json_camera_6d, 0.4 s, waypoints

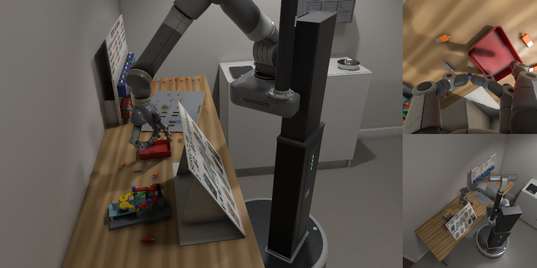R -208 44 1292, 2 88 47, 58 -39 71, 5, tips 0 -16 158, 30 95 176, 0 12 160, -30 94 176. Base. Camera 1611, -4 -87 -50
{"arm": {"position": [-0.208, 0.044, 1.292], "rotation": [-0.812, -0.262, 0.521, 0.583, -0.393, 0.711], "gripper": 0.005, "thumb": [0.000, -0.016, 0.158], "index": [0.030, 0.095, 0.176], "middle": [0.000, 0.012, 0.160], "ring": [-0.030, 0.094, 0.176]}, "base": [0.000, 0.000, 0.000]}

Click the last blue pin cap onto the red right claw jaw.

{"arm": {"position": [-0.192, 0.110, 1.157], "rotation": [-0.945, -0.130, 0.300, 0.326, -0.449, 0.832], "gripper": 0.000, "thumb": [0.000, -0.010, 0.155], "index": [0.030, 0.095, 0.177], "middle": [0.000, 0.003, 0.155], "ring": [-0.030, 0.094, 0.177]}, "base": [0.000, 0.000, 0.000]}
